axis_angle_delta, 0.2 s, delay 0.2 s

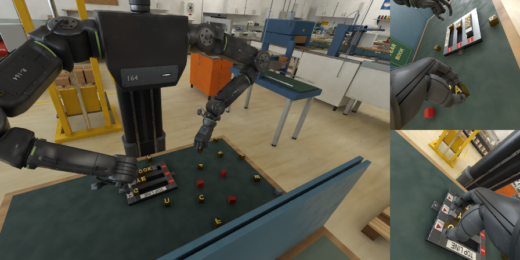R 247 -149 928, -1 5 -100, -99 13 2, 38, tips 13 14 105, 20 64 105, 6 65 105, -8 34 54, -18 34 49. L 167 194 933, -4 5 -100, -49 87 6, 19, tips 13 -22 105, 20 -54 105, 5 -54 106, -8 -35 47, -18 -35 43. Base. Camera 751 -171 1474, -73 42 -54, 46 88 5

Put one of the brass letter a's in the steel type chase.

right position: 0.2 -8.0 0.1; rotation: -0.05 0.01 -1.00 28.8; gripper: 3.8; thumb: 0.0 0.0 0.0; index: 0.0 0.0 0.0; middle: 0.0 0.0 0.0; ring: 0.0 0.0 0.1; little: 0.0 -0.1 0.1
left position: 2.0 -13.2 0.3; rotation: 0.04 0.02 1.00 31.1; gripper: 0.5; thumb: 0.1 -1.7 -0.5; index: -0.1 0.9 -0.3; middle: -0.1 0.9 -0.3; ring: 0.0 0.0 0.0; little: 0.1 0.1 0.1
